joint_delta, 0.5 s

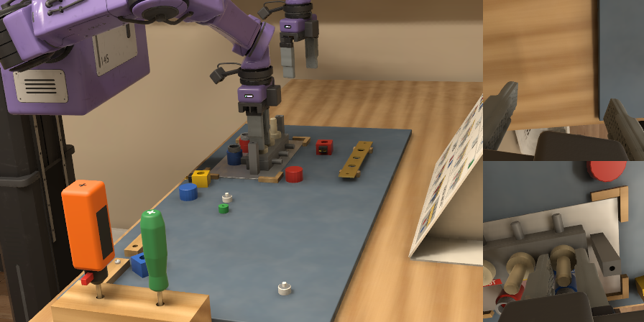R joints 110 13 62 103 -54 -75 107, 414 13 69, 0 0 -100, -6 -100 0, 26. L joints 84 82 98 117 -53 -112 52, 430 363 137, 0 0 -100, -34 -94 0, 94. Torso joints 741. Base. Camera 807 -1419 558, -27 90 -34, 96 27 -7

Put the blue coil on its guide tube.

R547528517527550469497500 L500500500500501499501500 B500500500
